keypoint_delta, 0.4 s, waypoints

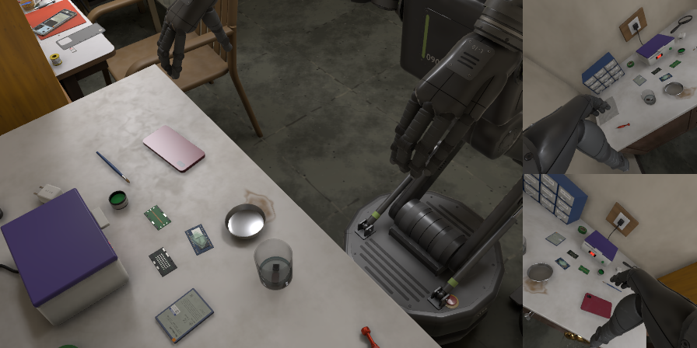R -162 532 765, 0 100 0, -82 0 -58, 96, tips 15 -12 123, 21 106 124, 4 106 125, -13 107 122, -28 104 102. L 174 452 443, -1 100 2, 81 0 58, 96, tips 15 9 124, 21 -101 125, 4 -103 125, -12 -103 122, -28 -102 103. Camera 784, -7 75 66, 100 9 0

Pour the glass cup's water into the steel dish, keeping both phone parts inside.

R500500499 L466569461452496530482492540t500493501i500503500m500503500r500502500l500503501
